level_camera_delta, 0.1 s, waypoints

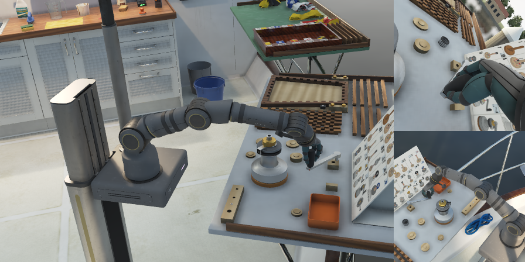R 329 899 1376, 0 100 0, 74 0 67, 20, tips 15 23 104, 20 57 106, 5 55 105. Base. Camera 1003, -4 48 88, 100 8 0

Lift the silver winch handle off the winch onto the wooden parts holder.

R501503500500500499485t501518495i499491496m500492496 B501499500
